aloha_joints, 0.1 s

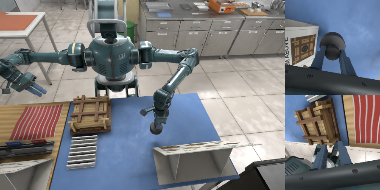R joints 102 99 -77 112 -51 103 -155, 291 -381 239, 0 52 -85, -1 -85 -52, 26. L joints 120 40 -120 93 112 -81 -46, 493 223 159, -1 1 -100, -100 0 1, 33. Torso joints 320. Base. Camera 939 57 862, -68 12 -72, 13 99 4
[2.094, 0.702, -2.089, 1.617, 1.959, -1.418, -0.797, 0.30, 1.781, 1.729, -1.345, 1.953, -0.887, 1.798, -2.708, 0.23, 0.320, 0.000, 0.000, 0.000]

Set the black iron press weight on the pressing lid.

[2.145, 0.664, -2.053, 1.649, 2.006, -1.456, -0.728, 0.00, 1.782, 1.731, -1.345, 1.953, -0.887, 1.799, -2.710, 0.23, 0.320, 0.000, 0.000, 0.000]
